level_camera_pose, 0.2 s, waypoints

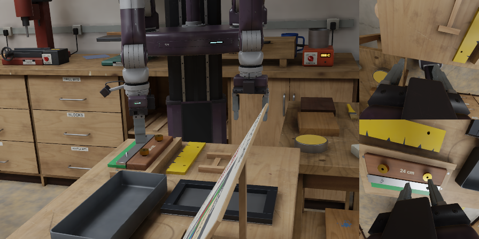R -128 389 1174, 0 100 0, 9 0 -100, 45. L 197 373 1273, 0 100 0, -96 0 29, 75. Base. Camera 478, -1 28 96, 100 5 0
R468597544500600500509500400045 L549593568500600500404500529075 B500500500

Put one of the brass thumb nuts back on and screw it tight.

R469597541500600500552501415047
